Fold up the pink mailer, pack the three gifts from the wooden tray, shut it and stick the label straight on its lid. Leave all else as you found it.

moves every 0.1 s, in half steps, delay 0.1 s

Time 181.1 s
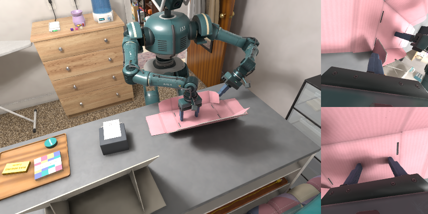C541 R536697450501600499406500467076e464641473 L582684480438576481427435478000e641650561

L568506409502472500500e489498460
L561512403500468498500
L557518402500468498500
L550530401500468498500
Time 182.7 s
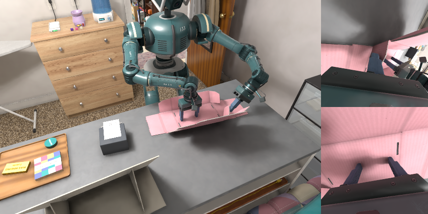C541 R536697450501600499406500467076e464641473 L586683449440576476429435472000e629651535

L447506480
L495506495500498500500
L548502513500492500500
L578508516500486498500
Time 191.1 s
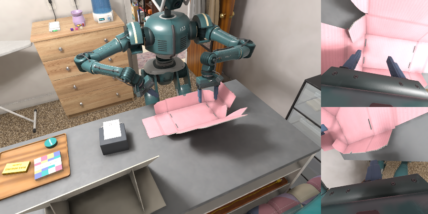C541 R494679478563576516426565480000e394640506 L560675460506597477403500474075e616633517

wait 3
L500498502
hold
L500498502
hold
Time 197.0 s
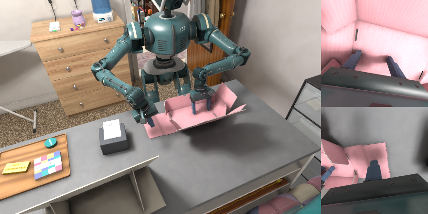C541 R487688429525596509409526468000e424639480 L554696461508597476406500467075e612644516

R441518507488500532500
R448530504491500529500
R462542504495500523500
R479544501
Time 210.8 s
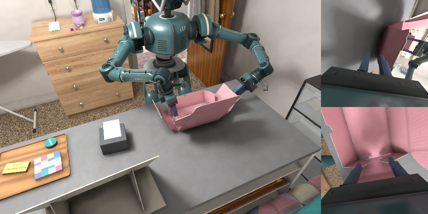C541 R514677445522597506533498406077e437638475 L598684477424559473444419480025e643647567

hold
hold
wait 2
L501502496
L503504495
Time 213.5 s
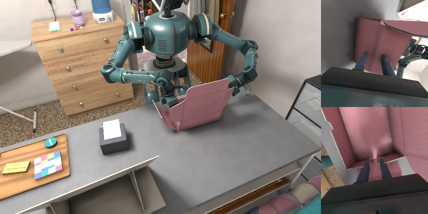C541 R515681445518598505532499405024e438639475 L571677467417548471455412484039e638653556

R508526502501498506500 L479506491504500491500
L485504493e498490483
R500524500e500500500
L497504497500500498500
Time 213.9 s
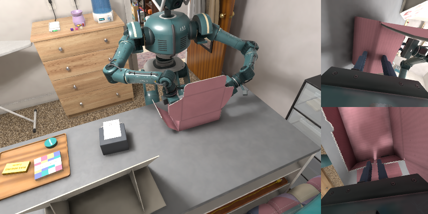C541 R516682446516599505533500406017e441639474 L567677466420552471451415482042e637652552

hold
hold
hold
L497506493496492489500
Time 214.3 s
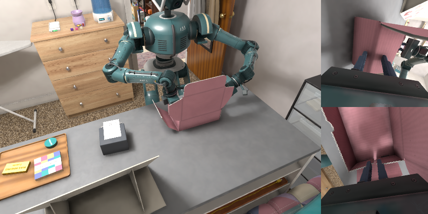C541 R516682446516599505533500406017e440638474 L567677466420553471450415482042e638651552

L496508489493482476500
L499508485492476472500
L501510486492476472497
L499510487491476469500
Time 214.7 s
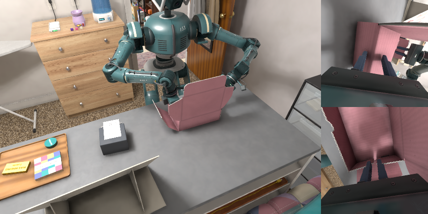C541 R516682446516599505533499406017e440638474 L567678465434563459440423479043e639648553

L498512491489478469496
L497512493489482467500
L497512495491484467496
L497512495494486466500
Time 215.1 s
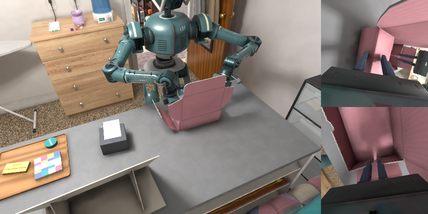C541 R516682446516599505533499406017e440638474 L567679464457572446426437474037e640644551

L497512495496488464494
L497516495500492463500
L495516495504496464494
L497518497510498465500
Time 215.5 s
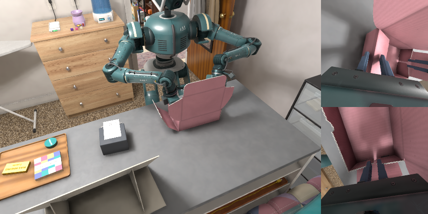C541 R516682446516599505533499406017e440638474 L568680464482579441415458469029e636643544

L497522495512500466494
L497526497514500464500e465488445
L497530495514500464497e463488446
L499538496513500470500
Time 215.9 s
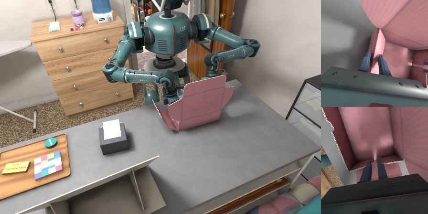C541 R516682446516599505533499406017e440638474 L568682464505585448407485466022e630640533

L501546494511502478500
L506552491507502487500
L510552490
L512540492
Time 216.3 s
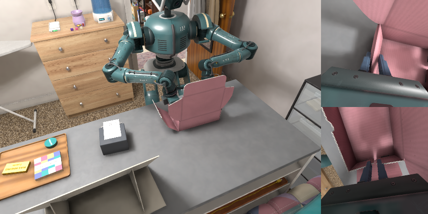C541 R516682446516599505533499406017e440638474 L568688463517586452406500466023e624640526

hold
R498522500502500502500
L509510498
hold
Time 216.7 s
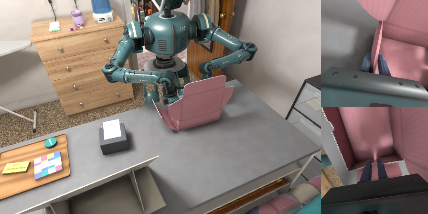C541 R516682446516599505533499406017e440638474 L568691463516586452406499467021e625642527

R500502498500500500500 L500502498500500500500
hold
hold
hold
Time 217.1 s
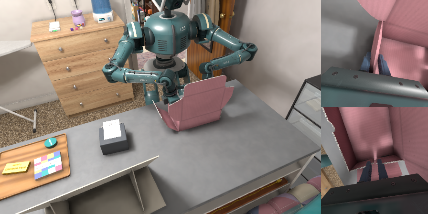C541 R516681446516599505533499406018e440638474 L568691462516586452406499467022e625642527

hold
R498520500502500502500 L506504499502500498500
R496532499 L508506502503498497490
R496532499503498503500 L510506502503498497490
R496532499 L506506499502500498491
L504506499502500500492
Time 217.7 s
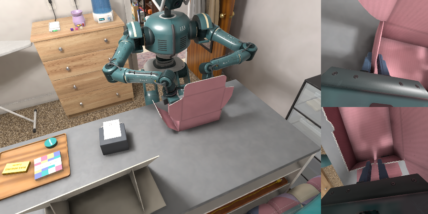C541 R516682446516599505534499406020e440638474 L569692463517586453406500466016e624642527

L504504499502500500493
R498530500502500502500 L502504498502500498494
L500504498500500498494
L500504498500500498495
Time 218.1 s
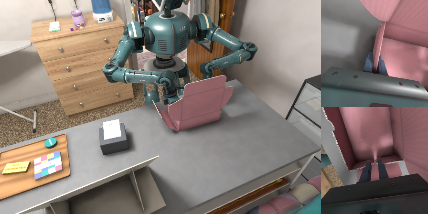C541 R516682446516599505534500406020e441638474 L570692463517587453406500466011e625642527

L498504498502500500495
L498504498502500500495
hold
hold
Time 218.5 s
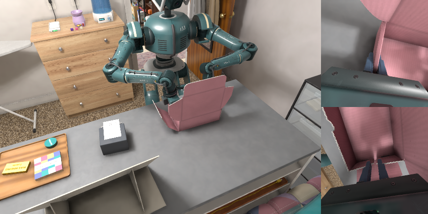C541 R516682446516599505534499406019e441638474 L570692463517587453406500466009e625642527

hold
hold
L498520498500500500505
L498534498
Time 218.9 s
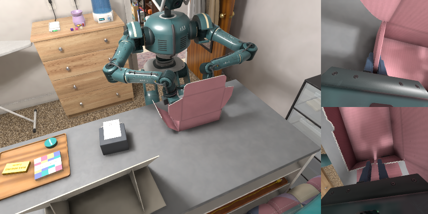C541 R516682446516599505534499406019e441638474 L570692463517587453406500466008e625642527

L498552498
L498560498504502501505
L498558498
R498530500
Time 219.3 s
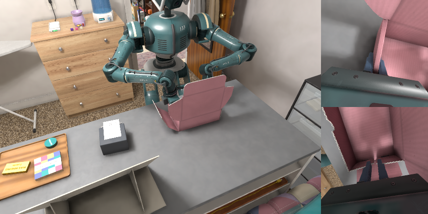C541 R516682446516599504534499406018e441638474 L570694463518586452406500466009e625644527

hold
R498524500 L499548496498500498510
R496504501503502503500 L499546496
R493478503506504501500 L499538496
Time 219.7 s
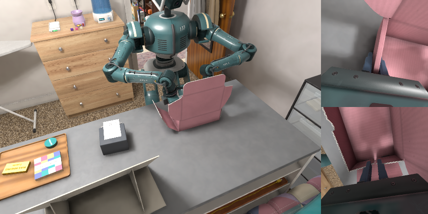C541 R516682446516599504534499406018e441638474 L570695463516587454406499466018e625644527

R487456501511512498500 L501524494
R481440494513520497500 L501512494495498495500
R475438486517528496500 L501510494
R471440483520532494500
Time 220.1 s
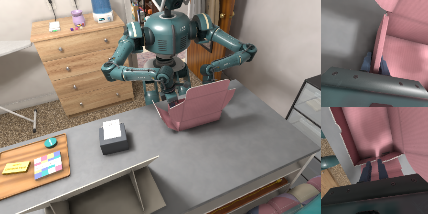C541 R513674446517598509526505403019e439635474 L569695463515588456406499467019e625644528

R467448484522534495500 L501514494495498495495
R465458484522534495504
R459472482522534495500e473488508 L501514496497498497496
R453484483522534495508
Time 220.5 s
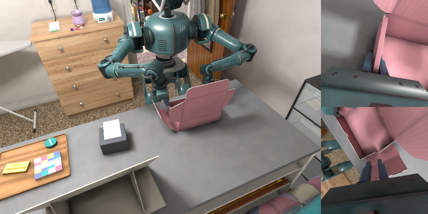C541 R507662443524595519503519402019e436632475 L569694463516588454406500467015e625644527

R447496482520532494500
R445506481520532494512
R443510481521532497500
R441512480521534497505
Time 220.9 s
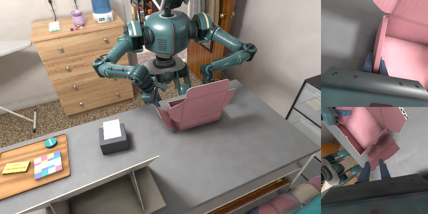C541 R496660439534590526480534408030e428632478 L569694463515587454406499467012e625644528

R441510480520534494500
R443512481520534494500
R457516484522532495500
R470522489522532495500
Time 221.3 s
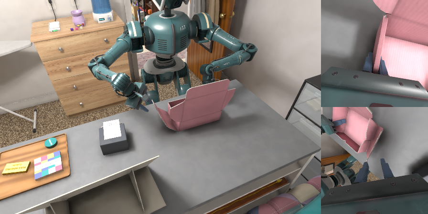C541 R484662436544585530461548422035e421634481 L569694463515587454406499467012e625644528

R488530497520534494500
R503536503520534494500
R513540505522532495500e483518512
R515540506522532495497
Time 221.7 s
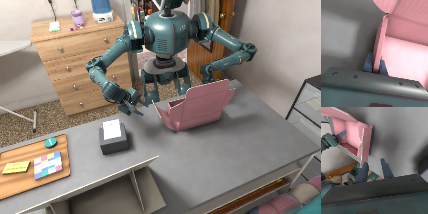C541 R480667435555578530446561442035e417638484 L569694463515587454406499467012e625644528

R515540506520534494500
R517540506520532494500
R526544510517528496500
R536544512513522497500
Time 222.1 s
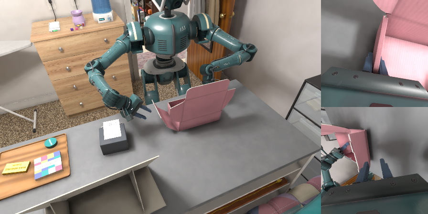C541 R483676436565571527438570466032e413643488 L569694463515587454406499467012e625644528

R527530508507512497500
hold
hold
hold
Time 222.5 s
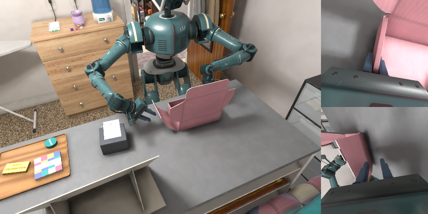C541 R488681438569568525436573477032e412646489 L569694463516587454406499467012e625644528

hold
hold
hold
R498500500
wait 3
R521492505502502498500
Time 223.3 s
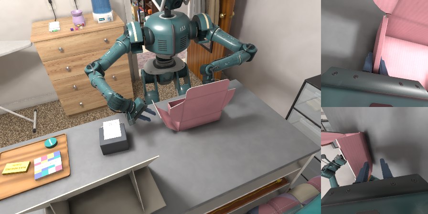C541 R488681438569568525436573476032e412646489 L569694463516587454406499467012e625644528

R543484510503502497504
R554482514505502489500
R554486516508502481504
R551490518509500478500e509514498
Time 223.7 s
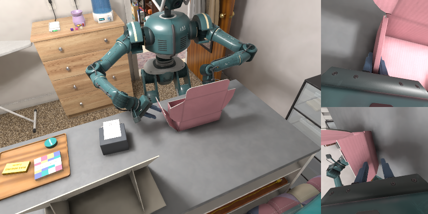C541 R496678441573564525440577479040e414646488 L569694463516587454406499467012e625644528

R552492516507500477500
R552496516507500479500
R552500516506500485500
R548504515501500496500
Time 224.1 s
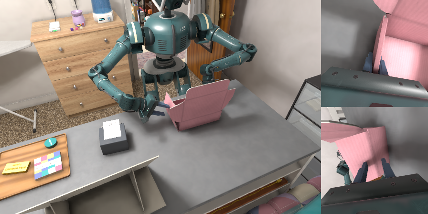C541 R507676445582550529452586484040e416650488 L569694463516587454406499467012e625644528

R544508512496502507503
R532510505489510514500
R519508498482518516500
R512506492476522517500
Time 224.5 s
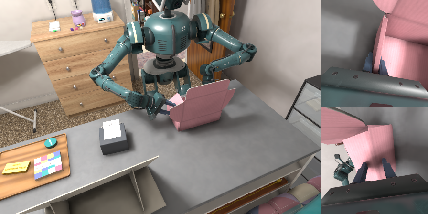C541 R515677447580556522447583482043e418651487 L569694463516587454406499467012e625644527

R508506492473522518500
R506508491473522518500
R504510493473522518495
R503510495473520520500
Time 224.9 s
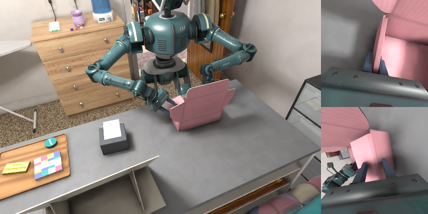C541 R516678446574567498434571477042e414646488 L569694463516587454406499466012e625644527

R500512498472518522496
R500514498474514525500
R500514500475510527495e516484485
R500516500477508530500e523484481
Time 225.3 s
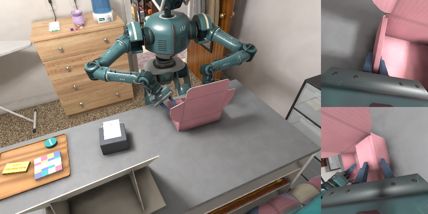C541 R516679446561575475421554472034e413642487 L569694463516587454406499466012e625644527

R500516498480504532492
R498520498484502535500
R500520498488500536495
R500524498489500539500
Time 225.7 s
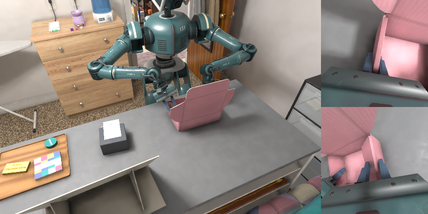C541 R516680446541582460410530469024e419639483 L569694463516587454406499466012e625644527

R500528498490500537497
R499536496490500533500
R497544493494500525500
R496548489498500516500
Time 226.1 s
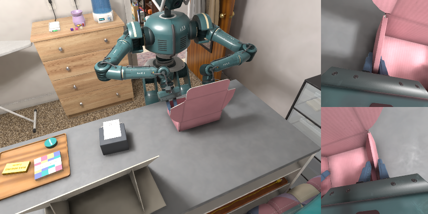C541 R516685445521586453406505467021e429638478 L569694463516587454406499466012e625644527

R493546484
R492530488
R492516492
hold
